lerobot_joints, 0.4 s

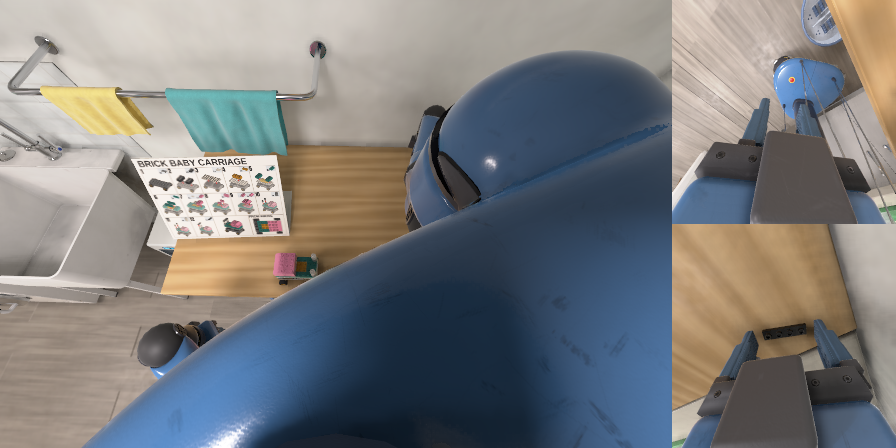R joints 58 38 45 0 -83 -87, 380 -690 22, 0 0 -100, 48 -88 0, 81. L joints 6 -26 135 0 -109 -6, 265 234 91, 0 0 -100, 0 -100 0, 40. Torso joints 831. Base. Head -38 66. Camera 77 -37 825, 32 -25 -91, -62 -78 0
{"right_j1.pos": 57.8, "right_j2.pos": 37.8, "right_j3.pos": 44.8, "right_j4.pos": 0.2, "right_j5.pos": -82.7, "right_j6.pos": -86.6, "right_grip.pos": 87, "left_j1.pos": 5.6, "left_j2.pos": -26.2, "left_j3.pos": 135.3, "left_j4.pos": 0.0, "left_j5.pos": -109.1, "left_j6.pos": -5.5, "left_grip.pos": 43, "t1.pos": 830.8, "forward.pos": 0.0, "left.pos": 0.0, "turn_left.pos": 0.0, "pan.pos": -38.4, "tilt.pos": 65.9}

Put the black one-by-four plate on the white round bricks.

{"right_j1.pos": 57.8, "right_j2.pos": 38.4, "right_j3.pos": 42.3, "right_j4.pos": 0.2, "right_j5.pos": -80.5, "right_j6.pos": -86.6, "right_grip.pos": 87, "left_j1.pos": 5.7, "left_j2.pos": -26.2, "left_j3.pos": 135.3, "left_j4.pos": 0.0, "left_j5.pos": -109.1, "left_j6.pos": -5.6, "left_grip.pos": 43, "t1.pos": 830.8, "forward.pos": 0.0, "left.pos": 0.0, "turn_left.pos": 0.0, "pan.pos": -38.4, "tilt.pos": 65.8}
